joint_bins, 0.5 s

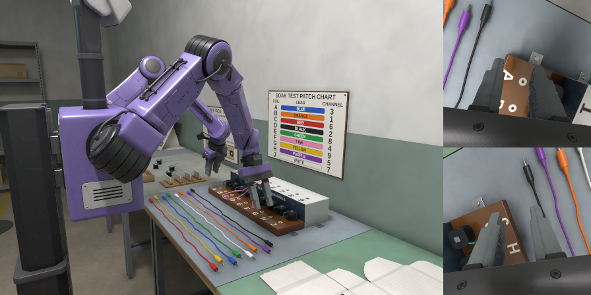R joints 138 -2 26 101 -29 -66 -7, 491 -156 103, 6 -38 -92, -98 15 -13, 32. L joints 138 8 18 100 -35 -67 -12, 515 257 105, 2 40 -91, 97 23 12, 32. Torso joints 712. Base. Camera -32 -890 462, 45 87 -20, 89 -46 -1

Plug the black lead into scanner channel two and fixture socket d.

105 97 115 119 123 86 143 87 115 94 111 148 108 114 149 86 129 128 128 128
